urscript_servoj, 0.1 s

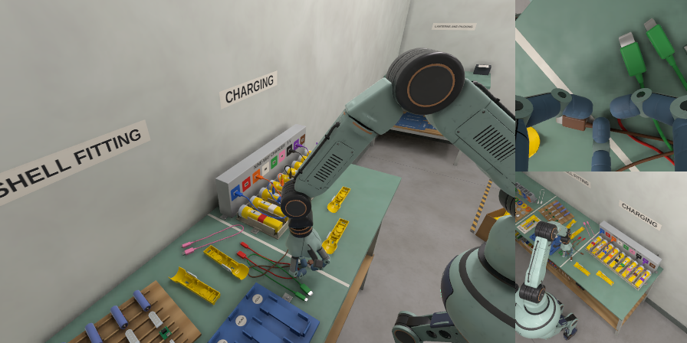R joints -25 38 104 -5 41 7, 386 198 25, -16 -6 -99, 91 38 -17, 22, tips 0 -17 133, 15 9 133, -19 11 148. Torso joints 268. Base. Camera 182 675 679, 52 -67 -53, -80 -59 -4
servoj([-0.4400, 0.6554, 1.8197, -0.0790, 0.7076, 0.1152])
rq_move(215)
set_thumb([0.000, -0.017, 0.133])
set_index([0.015, 0.009, 0.133])
set_middle([-0.019, 0.011, 0.148])
set_torso([0.268])
set_base([0.000, 0.000, 0.0000])

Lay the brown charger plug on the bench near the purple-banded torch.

servoj([-0.4400, 0.6602, 1.8103, -0.0838, 0.7210, 0.1104])
rq_move(208)
set_middle([-0.027, 0.016, 0.145])
